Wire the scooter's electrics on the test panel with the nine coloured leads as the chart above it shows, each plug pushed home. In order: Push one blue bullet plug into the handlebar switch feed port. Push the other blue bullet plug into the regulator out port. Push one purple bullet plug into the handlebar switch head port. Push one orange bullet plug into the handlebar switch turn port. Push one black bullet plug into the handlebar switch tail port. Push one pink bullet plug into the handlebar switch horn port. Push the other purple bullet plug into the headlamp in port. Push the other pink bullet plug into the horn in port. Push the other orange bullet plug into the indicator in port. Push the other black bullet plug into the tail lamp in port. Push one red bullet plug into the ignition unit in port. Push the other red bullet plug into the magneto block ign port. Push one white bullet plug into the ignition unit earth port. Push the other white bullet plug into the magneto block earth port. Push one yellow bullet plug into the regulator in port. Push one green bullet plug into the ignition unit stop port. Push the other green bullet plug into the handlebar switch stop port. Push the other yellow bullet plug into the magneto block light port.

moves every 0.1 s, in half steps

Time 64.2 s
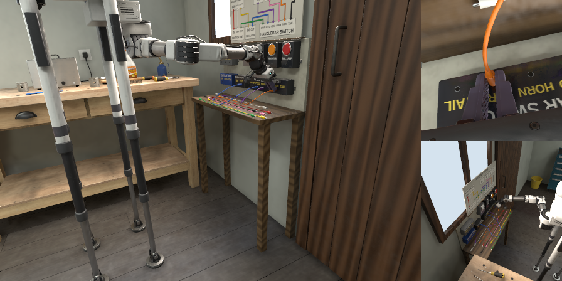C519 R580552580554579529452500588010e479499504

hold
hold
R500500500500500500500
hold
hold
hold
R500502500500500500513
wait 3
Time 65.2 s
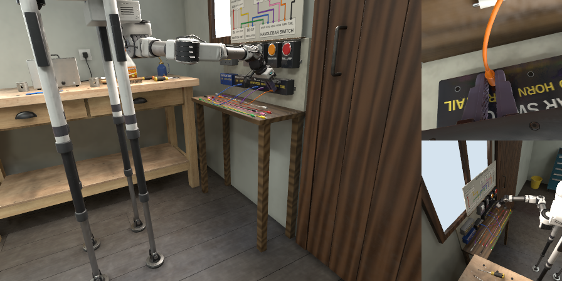C519 R580552580554579529452500588010e479499504

hold
hold
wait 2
R495482496500502497500
R488466494500504497503
R478466487502514499500
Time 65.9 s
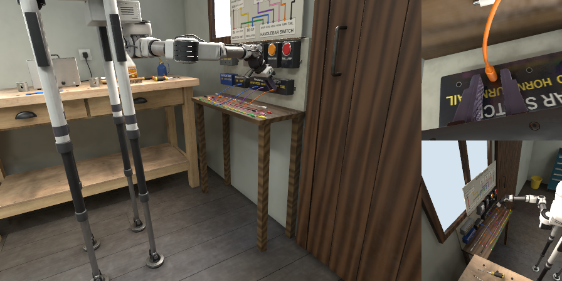C519 R579550580555578529453500588023e478498503

R469480483500524500500
R462494476500532500500e477488480
R458500474500536500500e478494481
R458506474501538502500e485498487
R457516477501538502500
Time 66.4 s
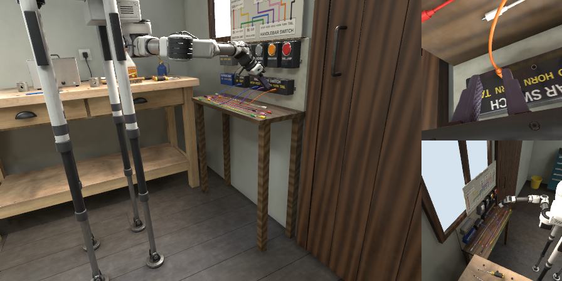C519 R569547574561578513479500598026e473496499

R460520478500538500500
R460524478500538500500
R461530479498538501500
R465532481498538501500
R469530486500538500500
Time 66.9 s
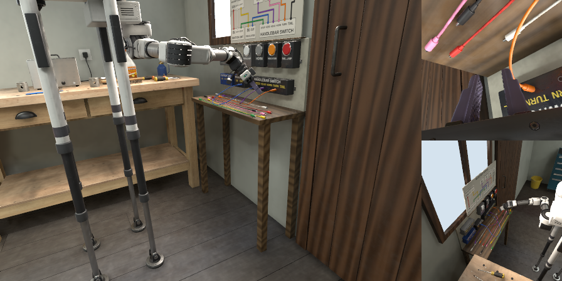C519 R559553568562578492513500599026e472502498

R473526488500538500500e515520516
R478524491500538500500e521514521
R482524496500538500500
R485524497499538498500
R486520498497538500500
